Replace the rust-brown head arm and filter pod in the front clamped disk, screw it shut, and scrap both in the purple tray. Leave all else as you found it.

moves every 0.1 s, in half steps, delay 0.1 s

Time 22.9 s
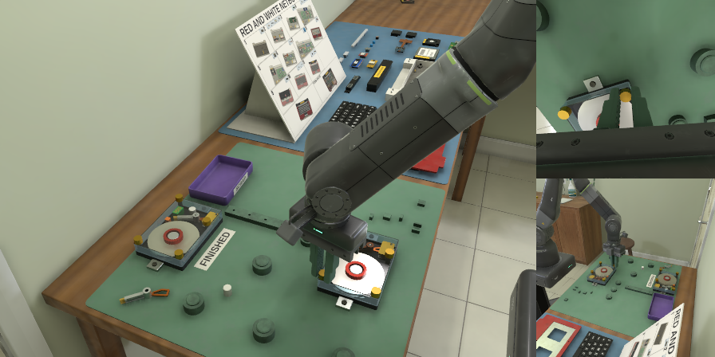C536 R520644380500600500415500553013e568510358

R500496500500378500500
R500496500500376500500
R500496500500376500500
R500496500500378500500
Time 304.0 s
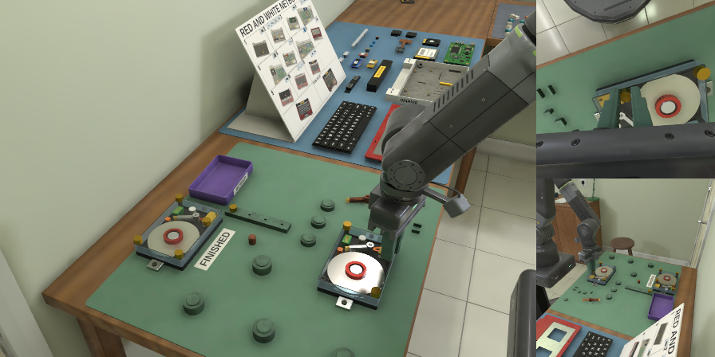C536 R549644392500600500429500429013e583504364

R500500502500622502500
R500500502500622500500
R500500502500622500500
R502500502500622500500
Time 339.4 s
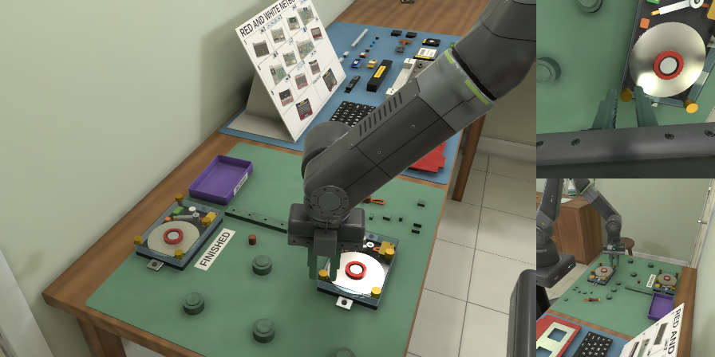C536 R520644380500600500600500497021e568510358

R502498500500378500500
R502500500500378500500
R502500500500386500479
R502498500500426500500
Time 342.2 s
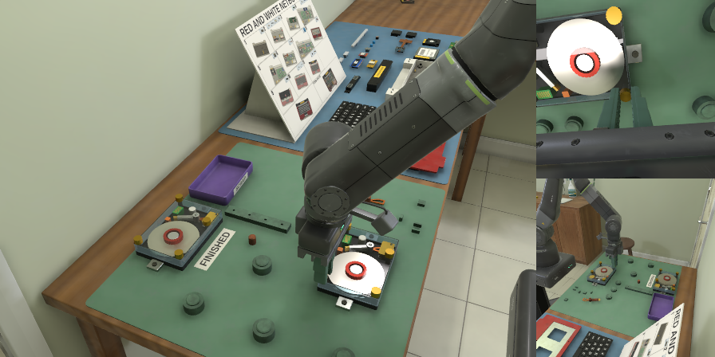C536 R520644380500600500445500417013e568510358

R502498500500622500500
R502498500500622500500
R502500500500622500500
R502498500500622500500
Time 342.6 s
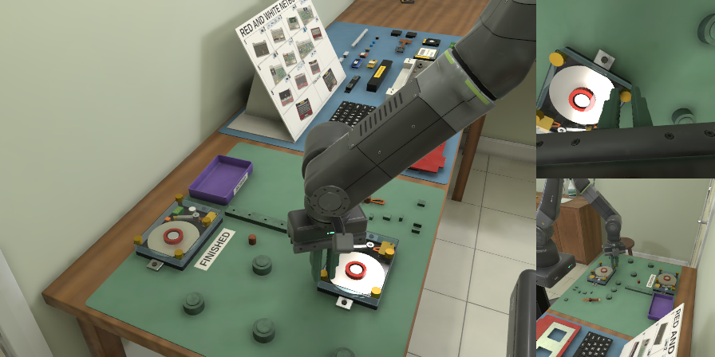C536 R520644380500600500400500491013e568510358

R502498500500622500500
R502498500500622500500
R502500500500622500500
R502498500500622500500
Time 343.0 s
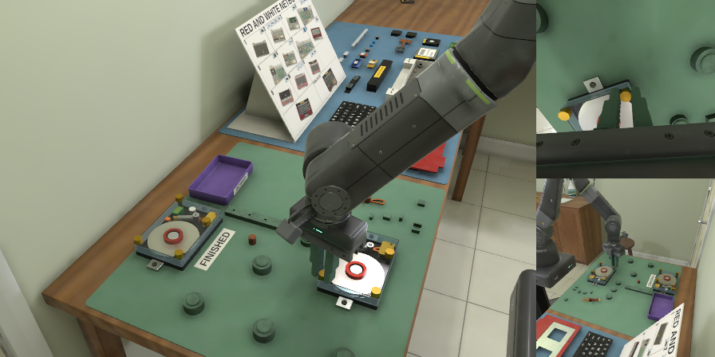C536 R520644380500600500431500572013e568510358

R502498500500614500510
R502498500500574500508
hold
hold
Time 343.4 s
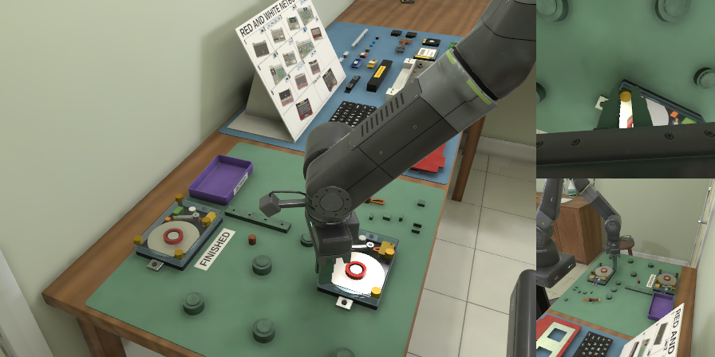C536 R520644380500600500490500599014e568510358

R500500500500500500500
R500500500
R502500500500492500500
R502498500500450500500
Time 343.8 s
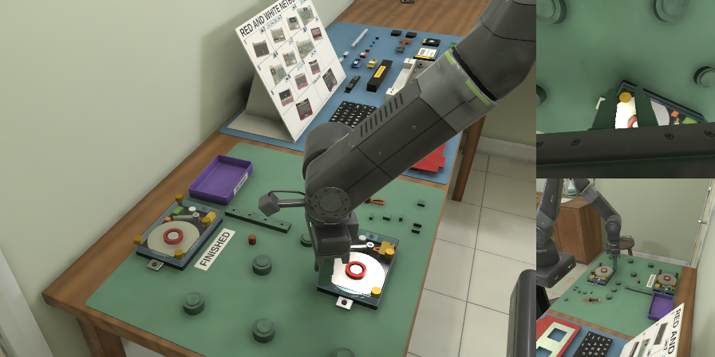C536 R519644380500600500490500599021e568510358

R502498500500404500500
R502498500500382500500
R502500500500378500500
R502500500500378500500
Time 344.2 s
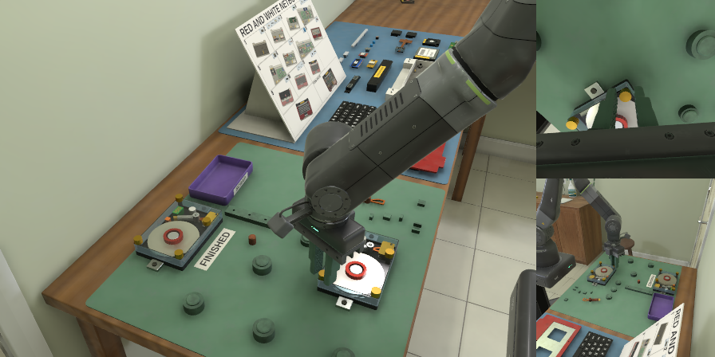C536 R520644380500600500429500571021e568510358

R502498500500378500500
R502498500500378500500
R502498500500378500500
R502500500500378500500
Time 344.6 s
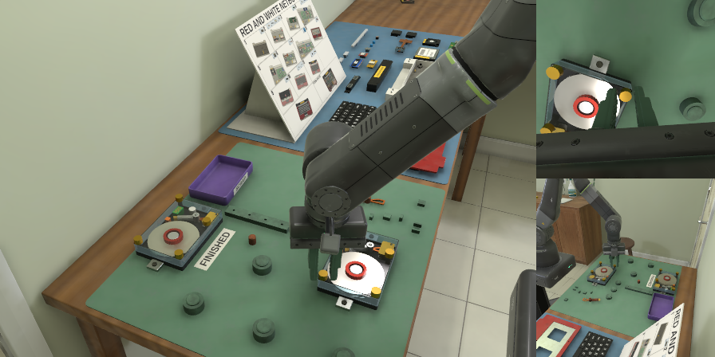C536 R520644380500600500401500489021e568510358

R502500500500378500500
R502498500500378500500
R500498500500378500500
R500498500500378500500
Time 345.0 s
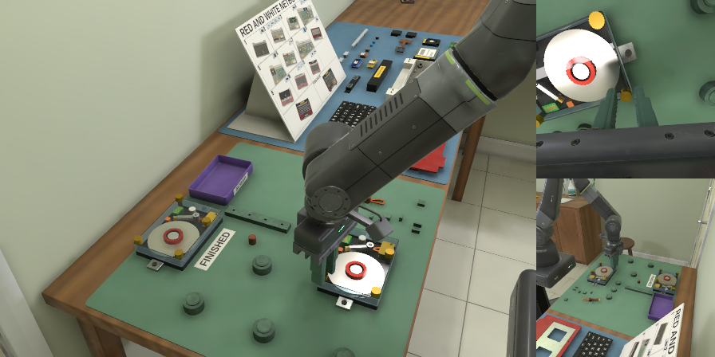C536 R520644380500600500447500415021e568510358

R502500500500386500479
R502500500500428500500
R502498500500472500500
R502498500
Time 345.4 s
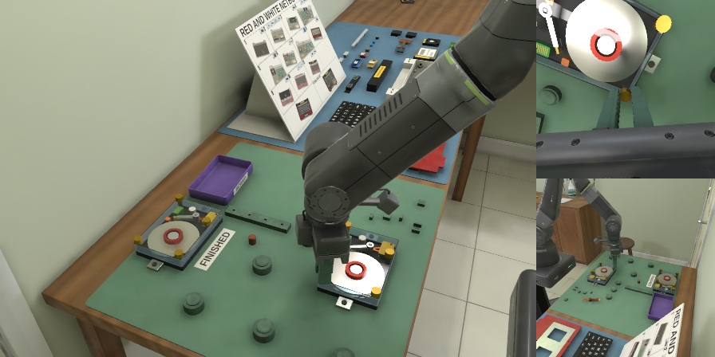C536 R520644380500600500510500400013e568510358

R502498500500510500500
R502498500500552500500
R502498500500596500500
R502498500500616500500
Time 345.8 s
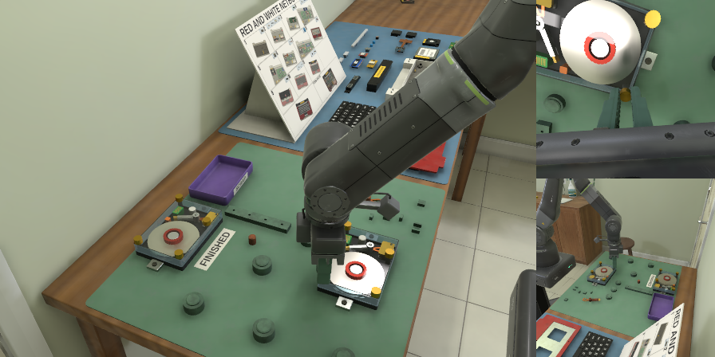C536 R520644380500600500475500403013e568510358

R502498500500620500500
R502498500500622500500
R502498500500622500500
R502498500500622500500
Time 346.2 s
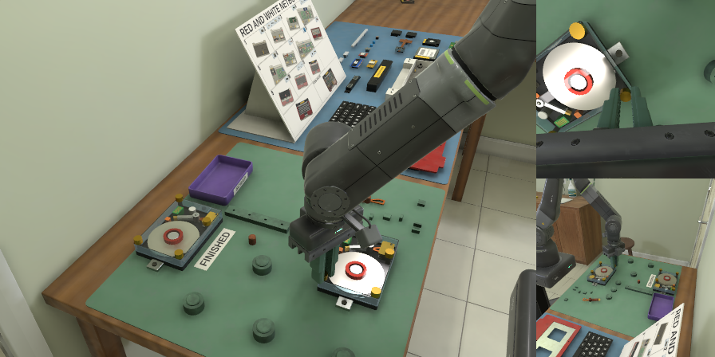C536 R520644380500600500409500459013e568510358

R502498500500622500500
R502498500500622500500
R502498500500622500500
R500498500500624500500
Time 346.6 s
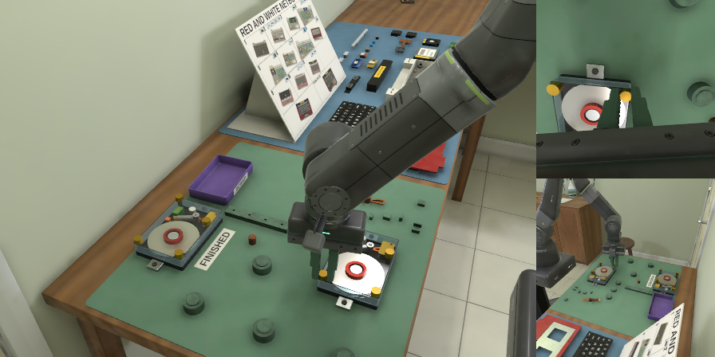C536 R520644380500600500406500535013e568510358

R500498500500624500500
R500498500500624500500
R500498500500616500512
R502500500500574500500
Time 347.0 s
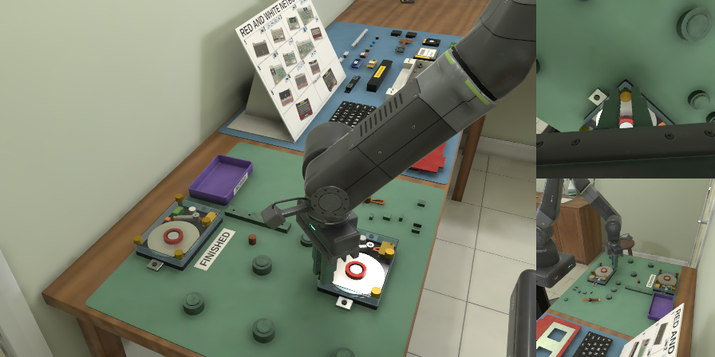C536 R520644380500600500468500595013e568510358

hold
R502500500500506500500
hold
R502498500
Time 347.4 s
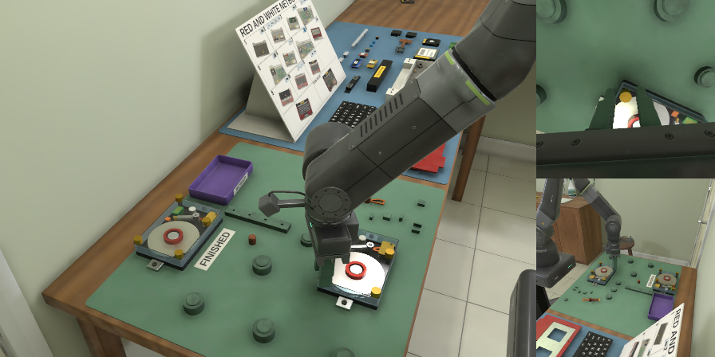C536 R520644380500600500490500600025e568510358

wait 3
R502494500
R502488500
R502480500
R502476502500494500500
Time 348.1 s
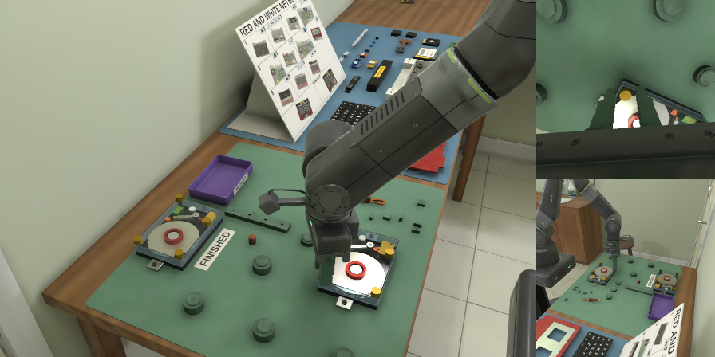C536 R520643380500600500490500600025e569509358

R506474510500472500500
R513476523500444500500
R522482547500422500500
R531486567500410500500
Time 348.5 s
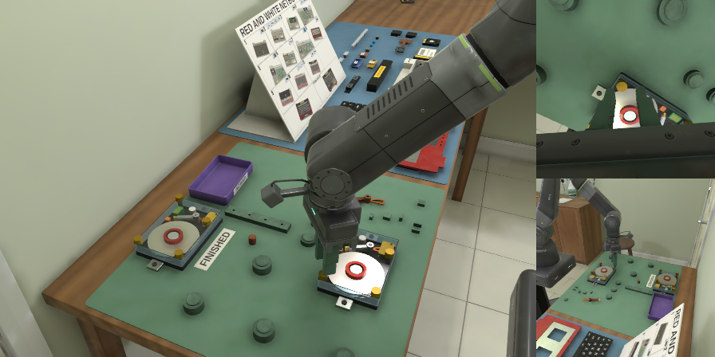C536 R521638384500600500463500593025e574507360

R538492576500406500500
R538498576500404500500
R538504576502402500500
R536508572502404500500
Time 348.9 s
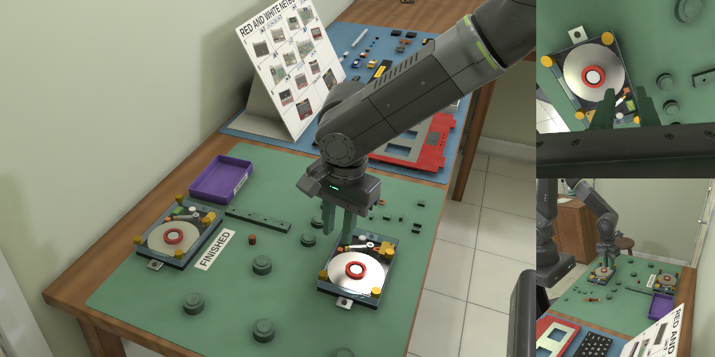C536 R529637400500600499412500548025e577506367

R527512555500414500500
R516518535500430500500
R509522516502458500500
R504526504502484500500
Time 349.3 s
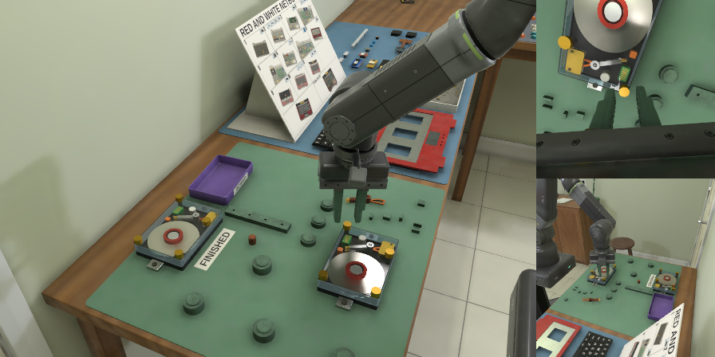C536 R533640410500600499400500493025e575508373

R502522498
R500514498
hold
hold
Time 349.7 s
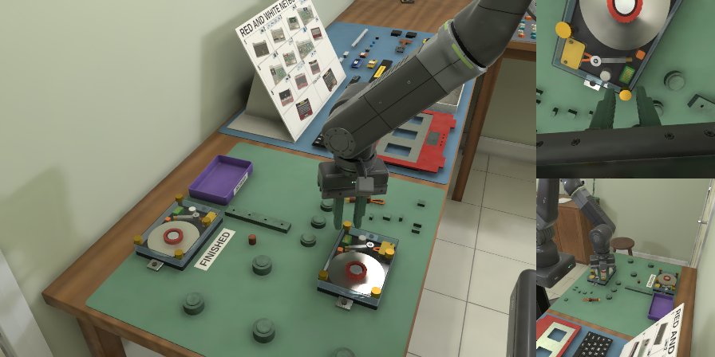C536 R534644410500600500401500490025e573510374

hold
R502500498500500500475
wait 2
R502498500
hold
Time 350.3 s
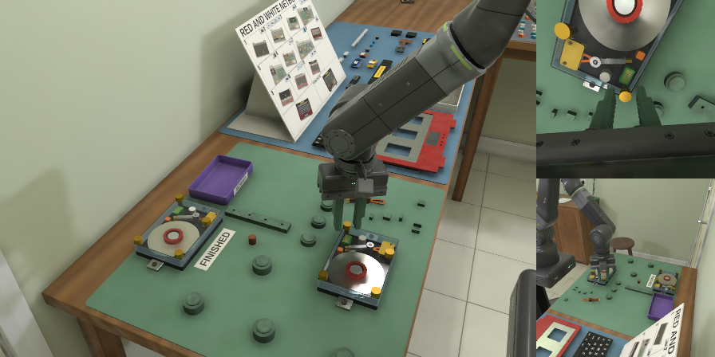C536 R534644410500600500401500490021e573510374

hold
hold
hold
R502498500500526500500
R502498500500574500500
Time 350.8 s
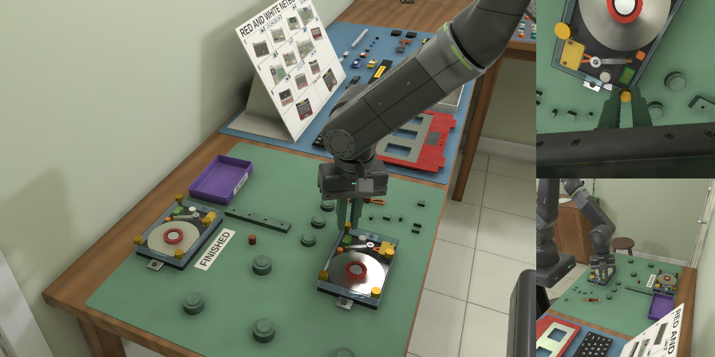C536 R534644410500600500400500491013e573510374

R502498500500610500500
R502498498500622500500
R500498498500596500512
R500498500500550500500
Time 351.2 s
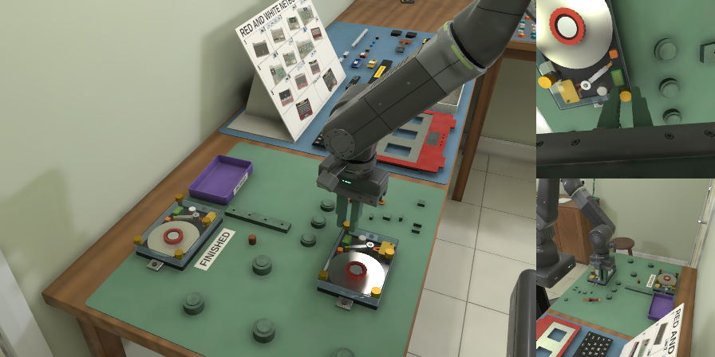C536 R534644410500600500425500567013e573510374

hold
hold
hold
R502500498
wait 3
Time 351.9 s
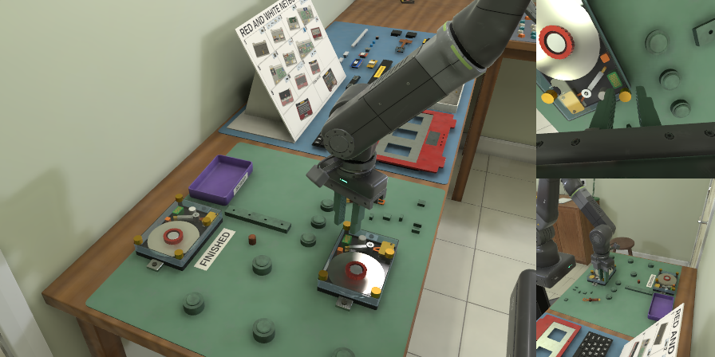C536 R534644410500600500430500571025e573510374

R502494500
R502488500
R502480500
R502476500500496500497
R504474506500472500500
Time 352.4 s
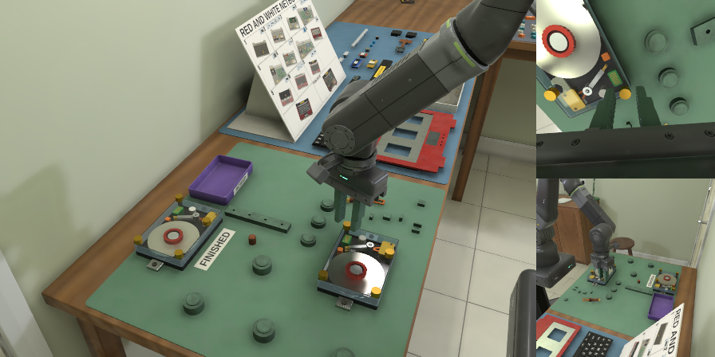C536 R534642410500600500430500571025e574509373

R509476514500444500500
R517480525500420500500
R526486539500408500500
R530492545500404500500
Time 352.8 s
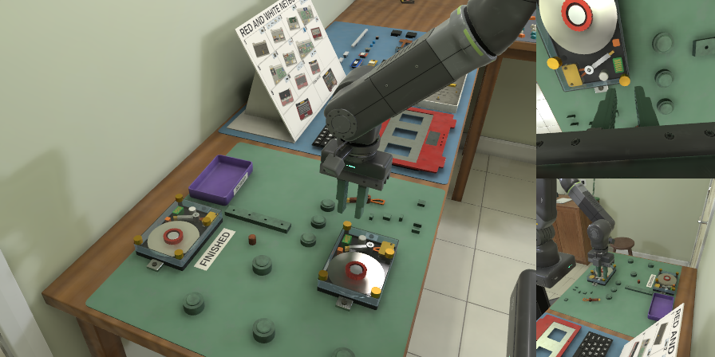C536 R535637413500600500409500541022e578507373

R528496545500402500500
R528498543502402500500
R528500543502402500500
R528500545500402500500
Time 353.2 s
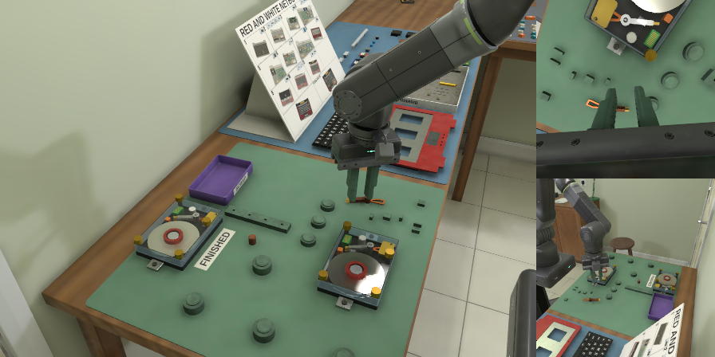C536 R541636423500600500404500472022e580507377

R528502545500402500500
R528510545502400500500
R528520541502402500500
R522532531500414500500
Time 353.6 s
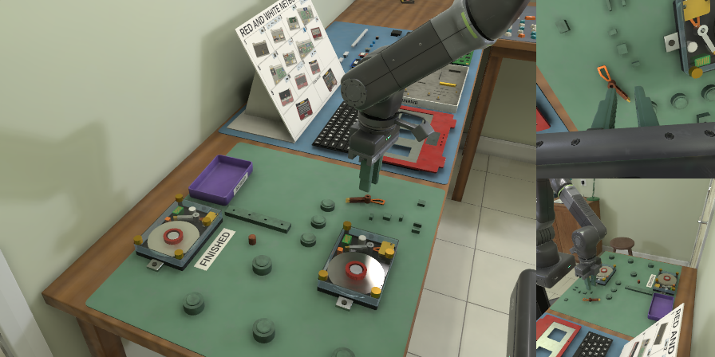C536 R547637433500600500447500415022e581509383

R513538519500428500500
R506526508502456500500
hold
hold
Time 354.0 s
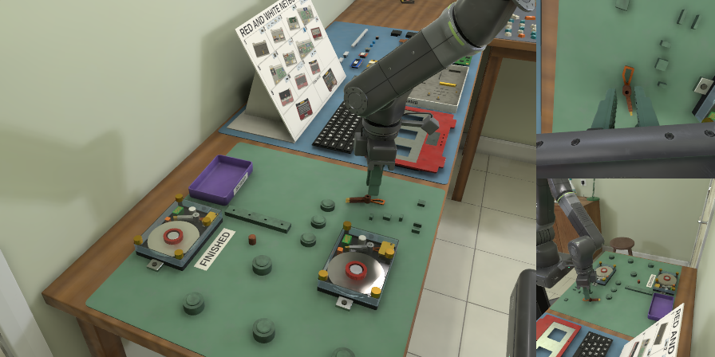C536 R550644438500600500495500400022e579512389

R500498498
hold
hold
hold
R500498498
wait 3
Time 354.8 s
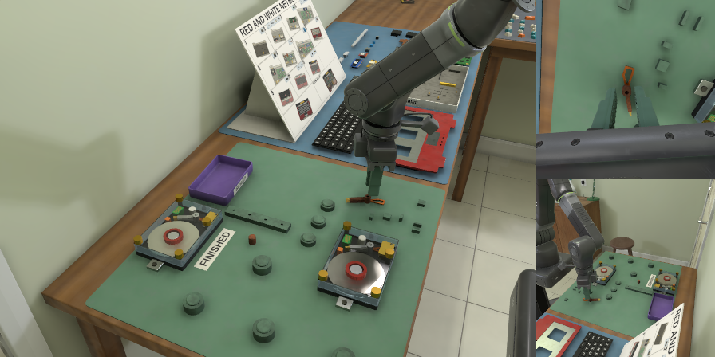C536 R550644438500600500496500400022e579512389

R502506498500504500500
R500514496500506500500
R500522496
R502522498
R502518498
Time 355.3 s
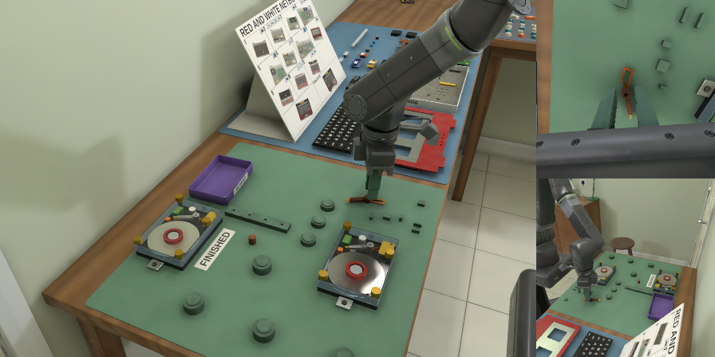C536 R550647437500600500493500400022e577513390

R502512498500500500478
R502506498500498500500
R502502500500496500500
R500498498500496500500
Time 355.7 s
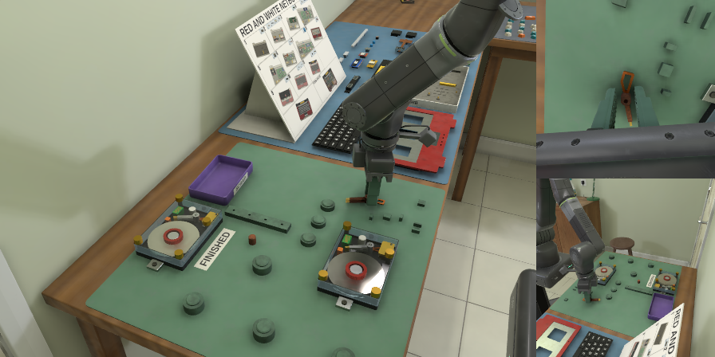C536 R550650437500600500494500400022e575515392

R500498498
hold
hold
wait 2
R502490498
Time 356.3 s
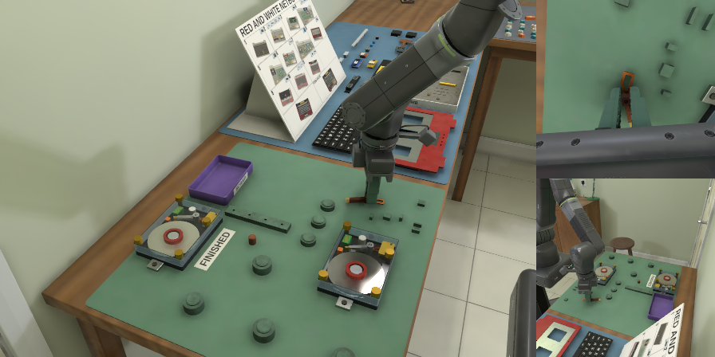C536 R550650437500600500495500400011e575515392

R502482498
R502472498
R498464500500498500500
R488454503500488500500
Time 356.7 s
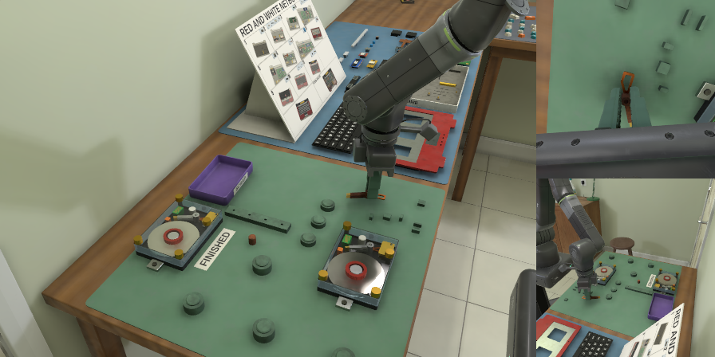C536 R550646437500600500496500400011e577513390

R472450505500478500500
R442456511500468500500
R417468518500464500500
R405482521500462500500
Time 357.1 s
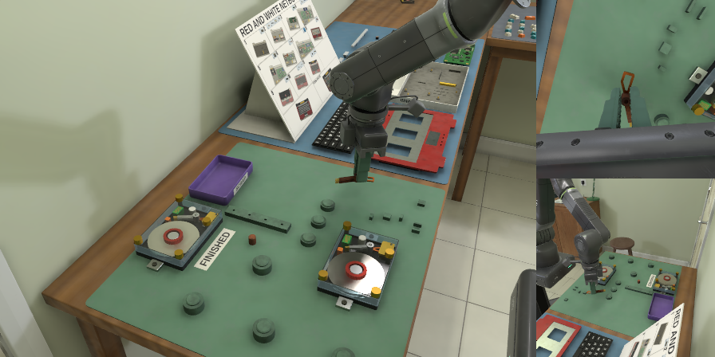C536 R541636439500600500514500401011e579511387

R405492521500462500500
R407496521500460502500
R407498521500460502500
R407498521500462502500
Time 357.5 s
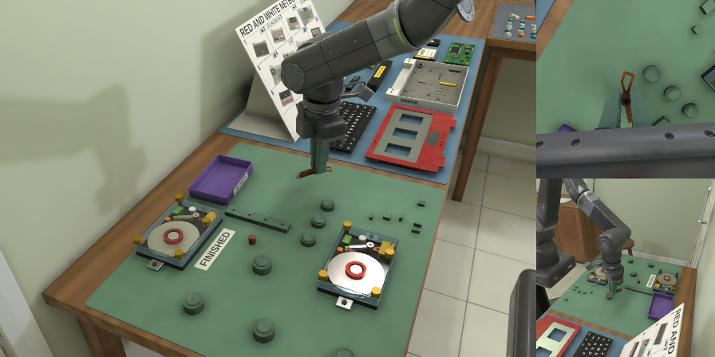C536 R521635444500600500541499409011e569517389

R405500521500462500500
R407500521500462500500
R407498521500462502500
R407498521502462502500
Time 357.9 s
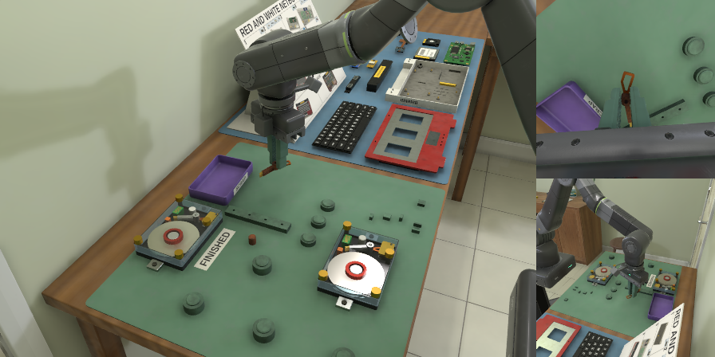C536 R500635449501600499565499424011e557527393

R407502521502460502500
R405508521500460502500
R411514520500462502500
R433524515500466500500
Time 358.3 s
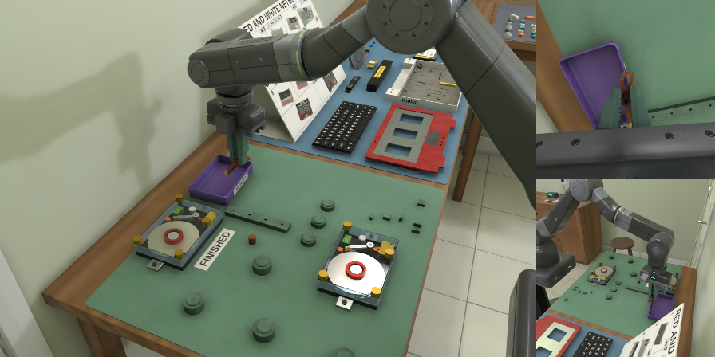C536 R480636454500600500584499447011e545540396

R458528508500472502500
R482518503500484502500
R496506500
hold
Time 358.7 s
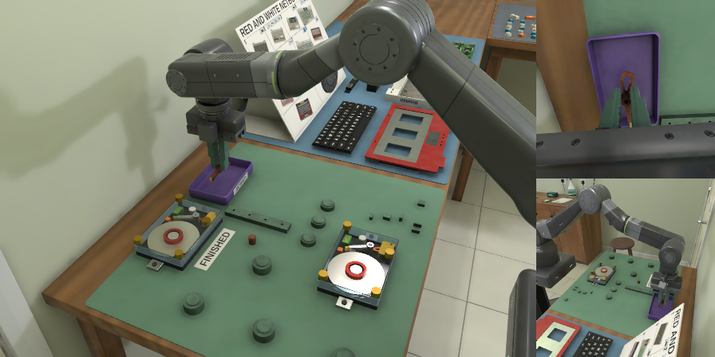C536 R472641456500600500592500461011e538551398

hold
hold
hold
R504496500
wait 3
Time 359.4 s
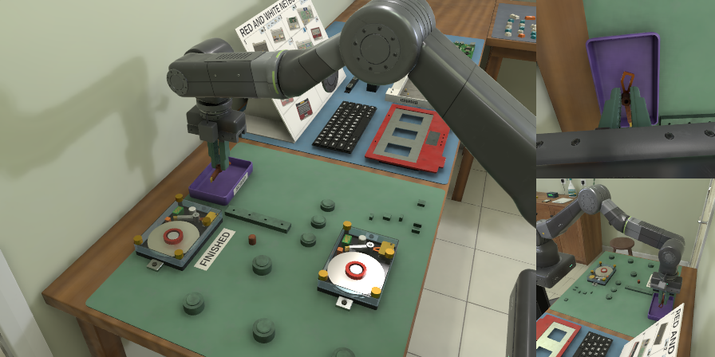C536 R472641456500600500592500461011e538551399

R504506498502502500500
R506514498
R504522498502502500500
R502526498
R502524498
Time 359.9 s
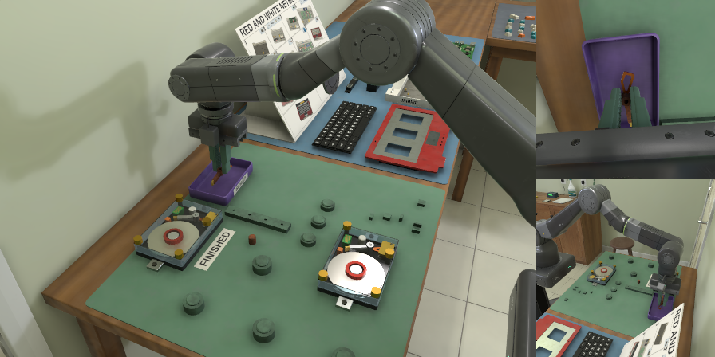C536 R473644456500600501592500460011e538551399

R502518498
R502512500
R502508500500500500511
R502504500
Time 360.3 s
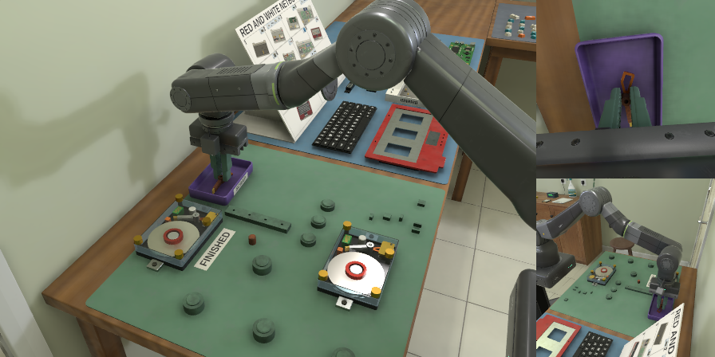C536 R473648455500600501592500460011e537553399

hold
hold
hold
hold
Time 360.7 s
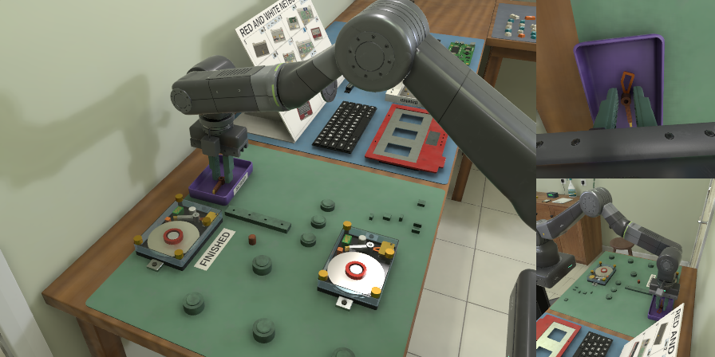C536 R473649456500600501592500460022e537554399

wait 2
R502488498
R502478498
R500466498
R502460496500500500503
